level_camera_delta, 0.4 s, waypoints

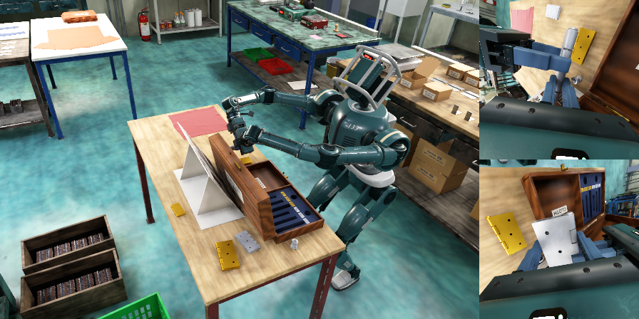R 35 926 1405, 31 71 -64, 29 -71 -64, 67. L 10 909 1367, -31 71 64, 30 71 -64, 14. Base. Camera 1066, 1 58 81, 100 -2 0

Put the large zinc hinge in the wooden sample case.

R500499500500500500516 L500500500500500500486
